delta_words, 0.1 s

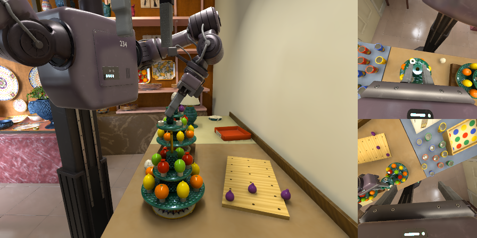R -47 -62 314, 0 100 0, -40 0 -92, 110. L -30 108 522, -57 82 -2, -2 0 100, 22. Base. Camera 1290, -1 25 97, 100 2 0

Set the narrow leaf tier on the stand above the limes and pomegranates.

R right 0 L right 1 down 8 away 1 tipaway 0 close 22 B500500500
